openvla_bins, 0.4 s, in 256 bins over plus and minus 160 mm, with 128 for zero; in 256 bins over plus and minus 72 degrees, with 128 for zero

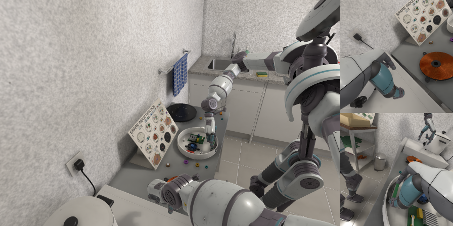R 287 194 1226, 23 88 43, -39 48 -79, 34, tips 21 21 153, 21 95 154, 9 55 78. L -36 379 778, 4 83 56, 77 33 -54, 50, tips 21 -10 153, 21 -106 155, 8 -54 93. Base. Camera 1702, -4 -83 -56

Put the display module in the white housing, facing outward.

128 130 130 127 127 128 40 128 128 128 128 128 128 128 128 128 128 128 128 128 128 128 106 128 128 128 128 128 128 128 128 128 128 128 128
